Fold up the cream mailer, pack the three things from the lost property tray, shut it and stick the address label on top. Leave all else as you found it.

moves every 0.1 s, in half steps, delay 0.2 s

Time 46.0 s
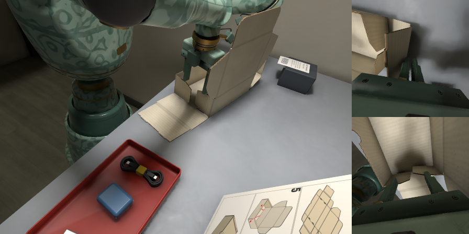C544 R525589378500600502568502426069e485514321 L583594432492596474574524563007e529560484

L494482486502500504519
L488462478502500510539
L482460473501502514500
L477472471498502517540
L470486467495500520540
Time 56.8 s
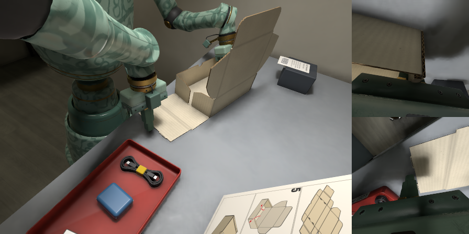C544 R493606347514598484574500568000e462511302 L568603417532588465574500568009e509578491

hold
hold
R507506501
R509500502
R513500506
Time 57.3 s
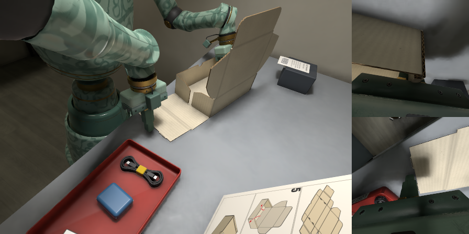C544 R493606347514598484574501568000e462511302 L568603417532588465574500568009e509578491

R513498509
R510496507
R509490505
R509482505
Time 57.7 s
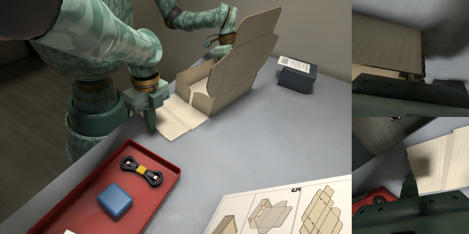C544 R495606348513598484574501567000e463511303 L568603417532588465574500568009e509578491

R510472507
R516460512
R519452518
R528448526501498499500
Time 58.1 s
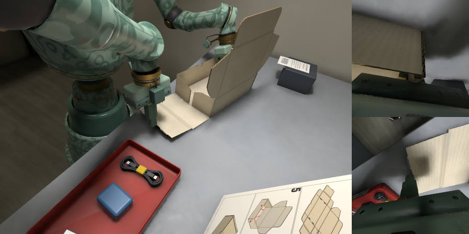C544 R495600349513598484574501567000e463507303 L568603417532588465574500568009e509578491

R535450532
R537462534
R528478526
R498504496
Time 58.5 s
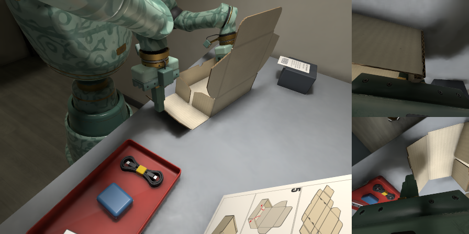C544 R501590354513598484573501568000e467501306 L568603417532588465574500568009e510578491

R470530470503500497500
R458550459508498491500
R463558466514496488500e417552449
R479552484519496485500e414564457 L503522500494500495500
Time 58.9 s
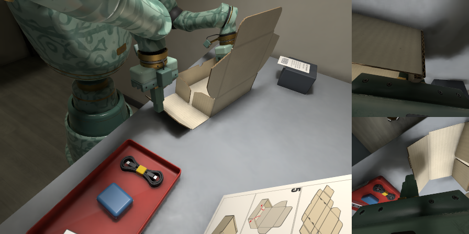C544 R497595350517598487573497568000e460505301 L568603417532588465574500568009e510578491

R499536499520496483500e423558468
R518508513520496483500e447540484
R534482528518496486500e477516493
R543464539512496492500e513496504
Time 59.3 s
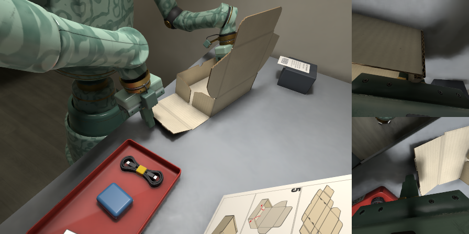C544 R495602349528596501569479569000e445516295 L568603417532588465574500568009e509578491

R550458546508496497500e540484512
R555472553507496498500e559490521 L498524493
R544494540503500500500e558498523
R525534520497502503500
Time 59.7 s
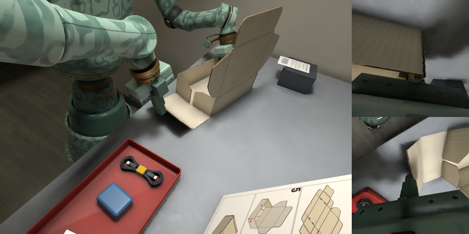C544 R504595357531595508567472568000e451514297 L568603417533588466573499568009e509578491

R509564505493502507500
R507548504
R507504498500500500510 L506504500500500500500
R506502497499500501505
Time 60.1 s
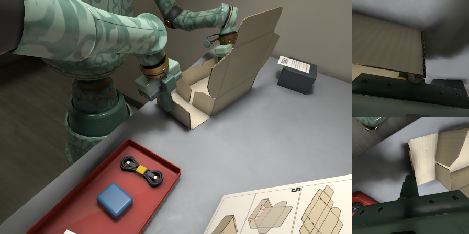C544 R506596360531595507568473568000e456515299 L568603417533588465574499568009e510578491

L504504498500500500500
hold
hold
L499506499
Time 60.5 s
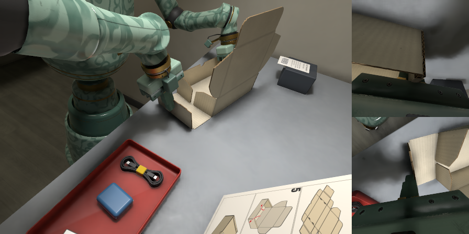C544 R507596360530595507568473568000e456514299 L569603417532588466573499568009e510578491

L499510499
L499516499
L499522499
R500506500 L499528499
L499530499
L499532499
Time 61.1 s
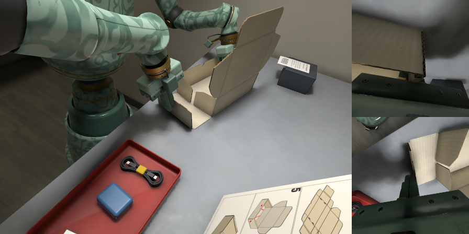C544 R507596359531595507568473568000e456514299 L569603418532588466573499568009e510577491

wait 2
R504498504504498496500
R510492509508496491500
R518492513511496488500 L500532497
R521500516511496488500
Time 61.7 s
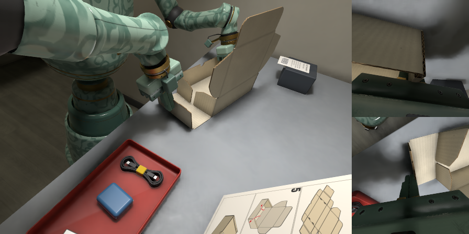C544 R507595360533594509567470568000e454515298 L569603418532589467573499568009e510577491

R513516509
R506530503499500501500
R498548496488504513500
R497554492481506521500
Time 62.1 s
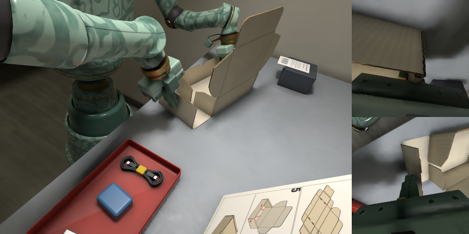C544 R509596362538591515564462567000e454518298 L569603418532589467573499568009e510577491

R500522497485504516500
R507480504495500506509
R513458509500500503500
R516456512503500503500
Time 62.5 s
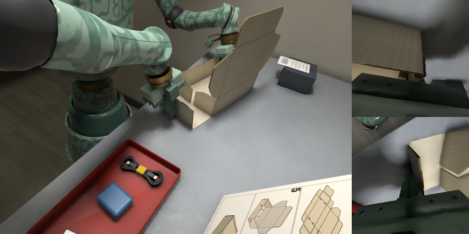C544 R508602361528596505569476569000e462518302 L569603418531589467573499568009e510577491

R515474511
R510490504
hold
hold
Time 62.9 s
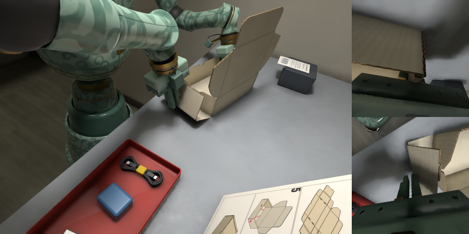C544 R510595363527596506569477568007e463514302 L569603418531589467573499568009e510577491

hold
hold
R515478508504500501519
R523458516510500501539
R531458523514498499500
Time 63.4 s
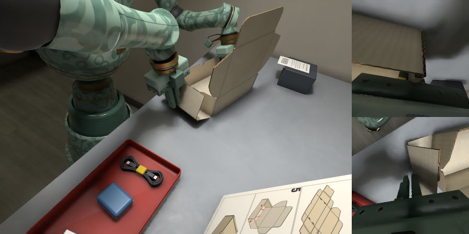C544 R510595363527596506569476568007e463513302 L569603418531589467573499568009e510577491

R532472527515498498521
R538486529520500493500
R540496534519500491500
R541504535517500491500 L501530496
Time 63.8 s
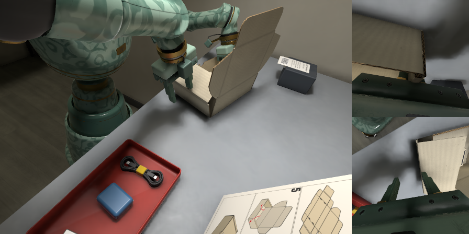C544 R516587368528595516568469566058e463513302 L569603418531589467573499568009e510577490

R541508535508500494500
R541508532493500499500
R538508529480500504491
R529514521476502505500
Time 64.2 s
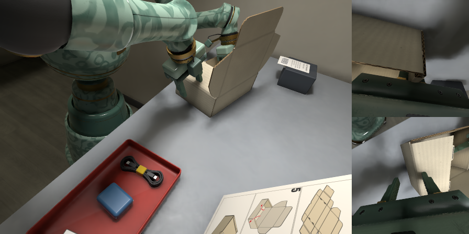C544 R524587375532591524566460563057e469516307 L569603418531589468573499568009e511577490

R519518512475504507500
R513518506475504507500
R510518507475504507494
R506522503475504504500
